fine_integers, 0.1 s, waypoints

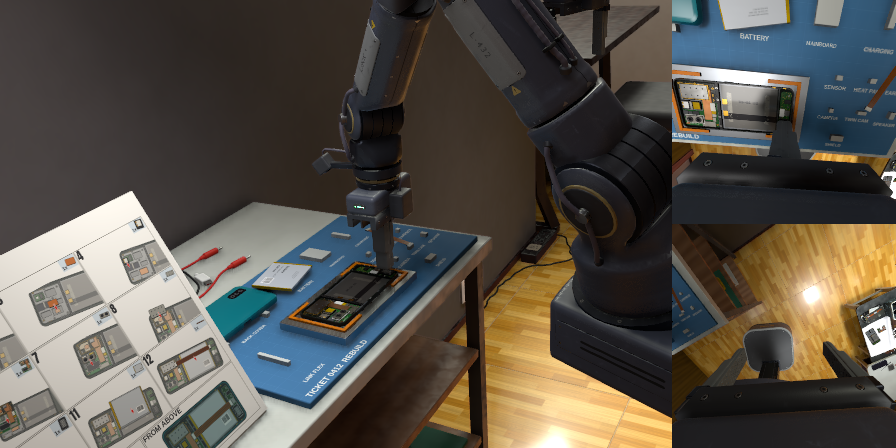R 440 -182 264, 0 0 -100, 0 -100 0, 110. L 410 269 51, 0 0 -100, 40 -92 0, 0. Base. Camera -434 877 557, 78 -49 -39, -57 -82 -10
43977,-18187,26419,31404,-1,-59,11000,40972,26873,5099,-30743,-6366,-58,0,0,0,0

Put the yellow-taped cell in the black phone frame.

43841,-18185,26504,31409,1,-17,11000,40816,26863,5231,-30718,-6541,-25,0,-59,-1,4
